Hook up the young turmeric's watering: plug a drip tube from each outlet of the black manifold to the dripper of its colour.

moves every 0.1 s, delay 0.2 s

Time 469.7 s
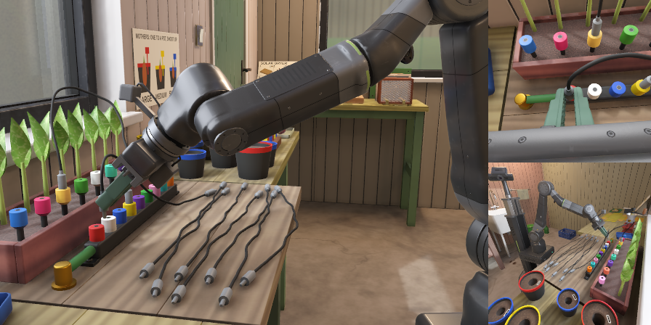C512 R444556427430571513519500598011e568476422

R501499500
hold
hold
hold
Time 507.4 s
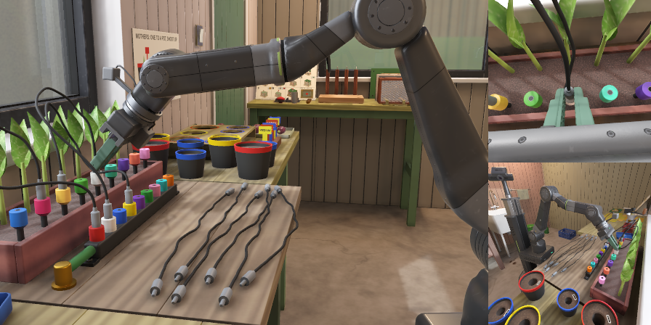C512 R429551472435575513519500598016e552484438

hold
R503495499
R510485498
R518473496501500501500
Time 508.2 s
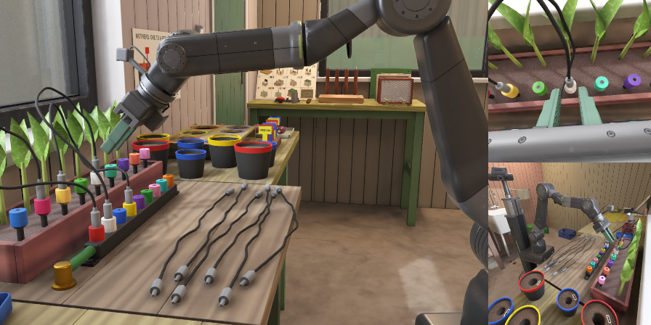C512 R440537470435575513519499598024e565477436

R540481506507491488500
R532501515512486481500
R524513519514484478500
R520516518514484477500
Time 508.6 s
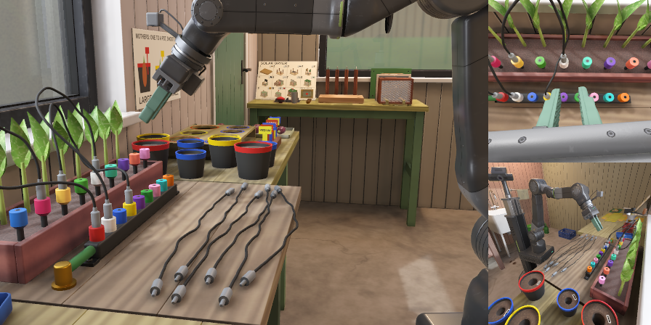C512 R457529473446583514505487599024e576473436

R518518517514485477500
R518517518514485478500
R518516518514484478500
R518516518514484478500
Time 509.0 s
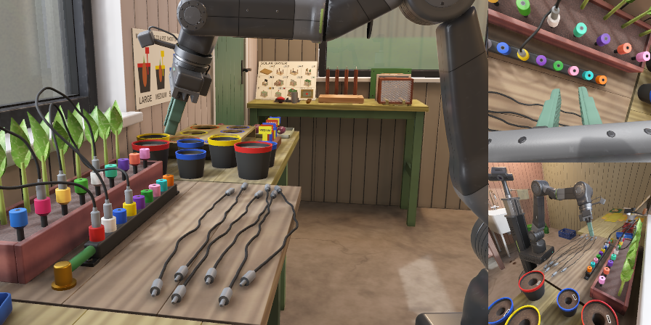C512 R465536480472593523475470592024e568476437

R517517517514485478500
R517516517514485478500
R517516516514485478500
R517516516514485479500
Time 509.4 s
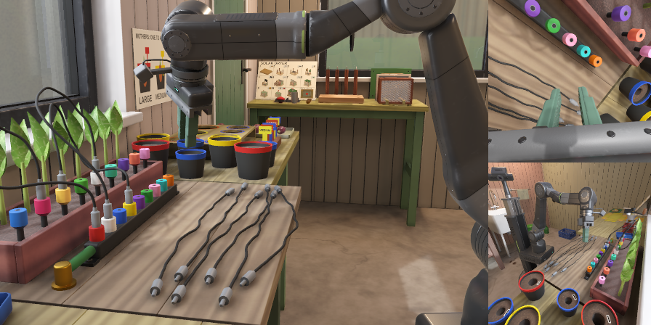C512 R472543488496592539443466575024e561479438

R516516516514484479500
R516517516513484478500
R516517515514485478500
R515518515514485479500
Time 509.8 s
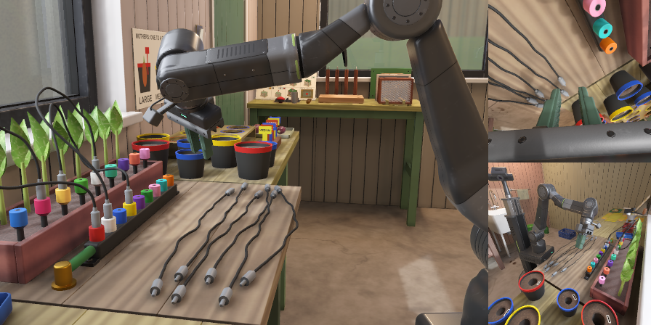C512 R479551496513580558418477552024e557481438

R514522515513485480500
R512526515511487482500
R508527513508492489500
R505525510504496495500
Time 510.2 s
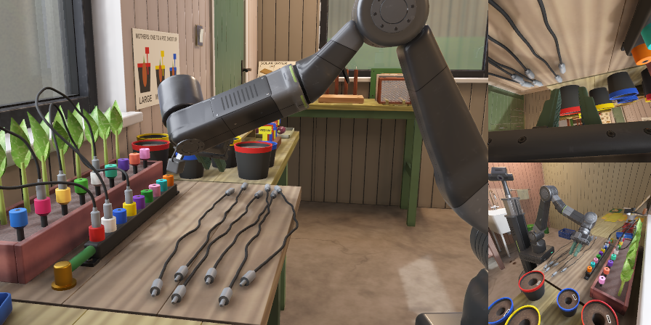C512 R485561502521562576404497529024e552484438

R503515505
hold
R501499499
hold
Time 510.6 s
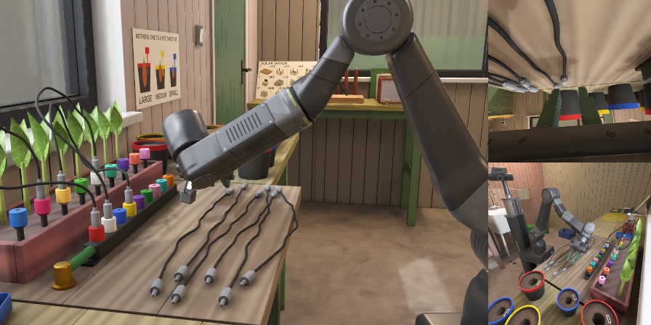C512 R486568505521558579403500525024e549486439

R502500500
R504502506500502500500
R507504513500505500500
R510506517499506500500
R511507518499506501500
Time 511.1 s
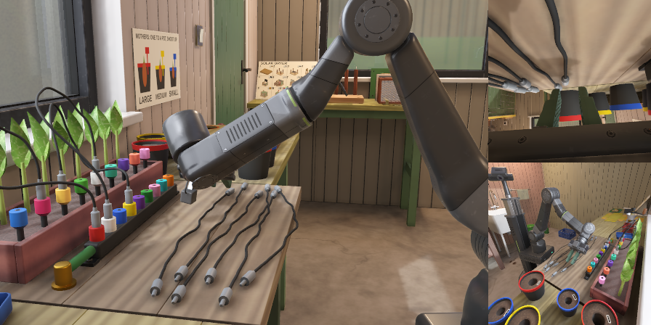C512 R488569509524559577405500530024e548487441

R508508514500505501500
R505510508
R502509503
R502506501
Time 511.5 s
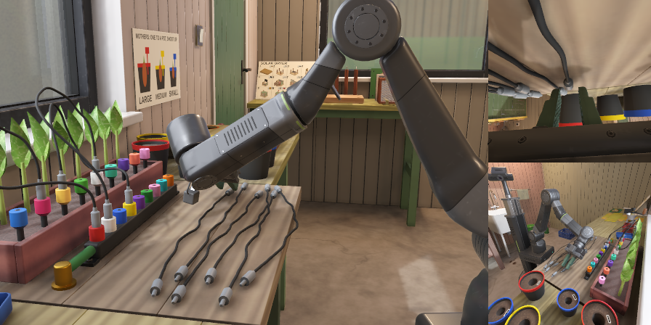C512 R491574514528559576406500535024e546489445

R501503500
hold
hold
R501499499500500500476
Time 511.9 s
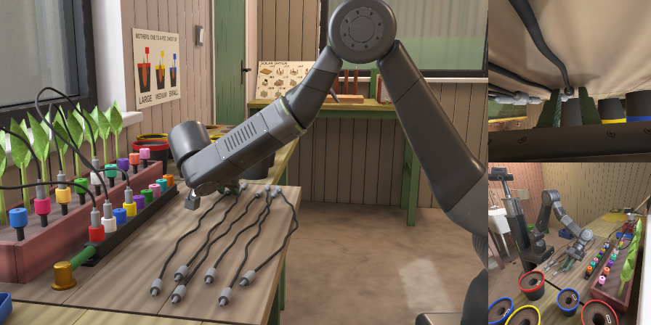C512 R491575514528559576406500535024e545490445

hold
hold
hold
hold
hold
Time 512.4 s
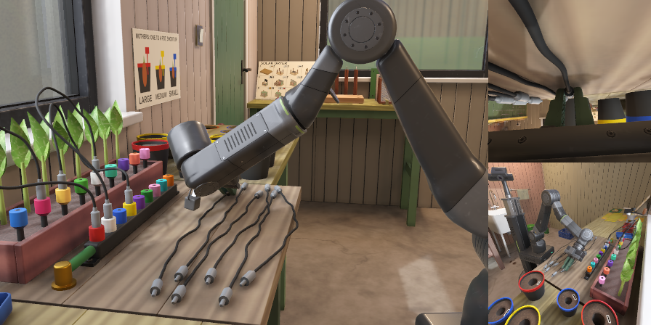C512 R491575514528559576406500535011e545490445

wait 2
R501488500500501501500
R500476499499502503500
R498468498495506509500
R496466496491511515500
R493468494489514518500
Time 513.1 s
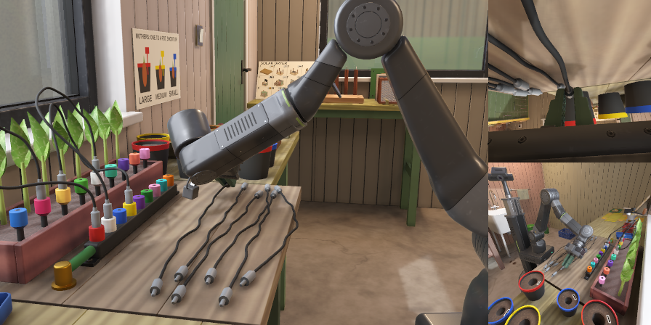C512 R490567514528563572408495539011e550486444

R490472491489515520500
R487475489488516521500
R485476488488516521500
R484477488488515521500
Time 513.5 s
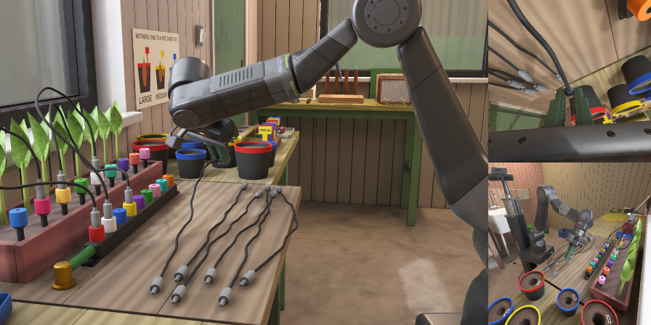C512 R486554511520582554424478561011e555483445

R484477488488515521500
R485477488488516521500
R484478487488516521500
R484478487488515522500
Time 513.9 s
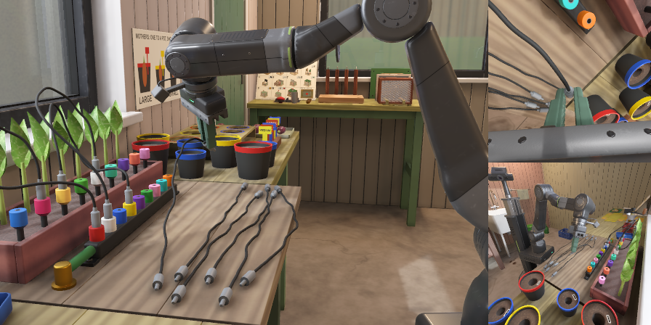C512 R478544506503593535450471581011e559481445

R483478487488515522500
R482477487488515521500
R481480487488515521500
R477485490488516521500
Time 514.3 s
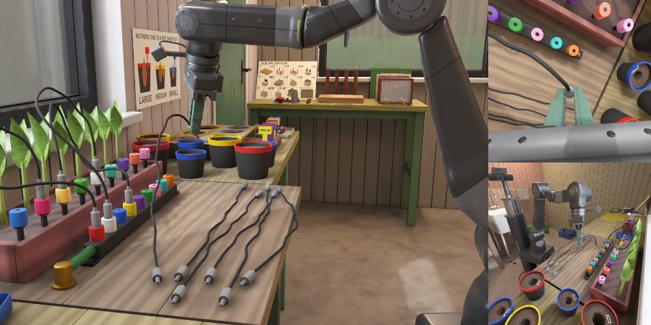C512 R470535500478595520480475595011e565478445

R473492493488516521500
R468504497489515521500
R466514500489514521500
R462522504492510514500
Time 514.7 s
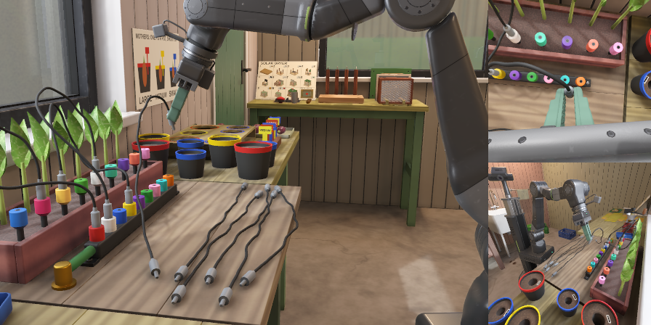C512 R458532497453587513509491599011e567477445

R460525507497505507500
R465522506
R475515504500500501500
R488507501
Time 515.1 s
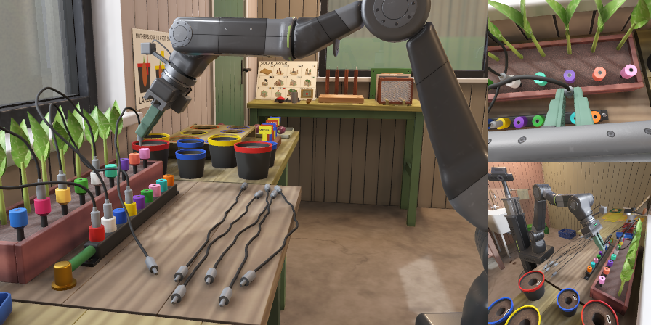C512 R440543500442581511520500598011e556483449

hold
hold
R501499500
hold
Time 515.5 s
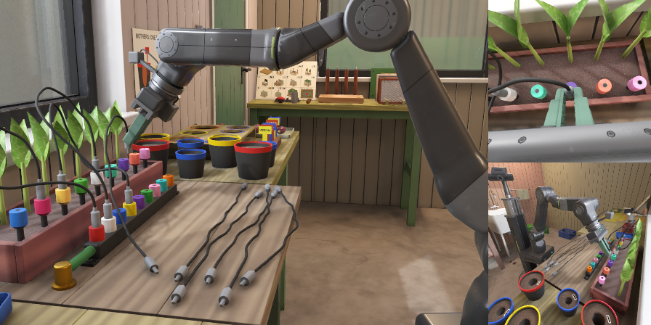C512 R438544500442581511519500598011e553485450

hold
hold
hold
hold
